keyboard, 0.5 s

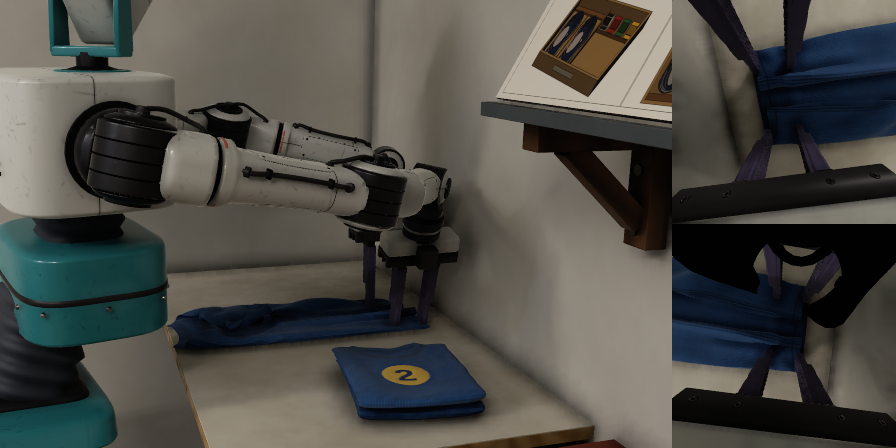R 136 471 1401, -7 97 25, 95 -1 31, 41. L 97 473 1514, 0 100 0, -95 0 -32, 42. Base. Camera 489, 0 21 98, 100 -2 0

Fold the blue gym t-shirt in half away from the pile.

R> a2 s1 x5 L> a2 x6
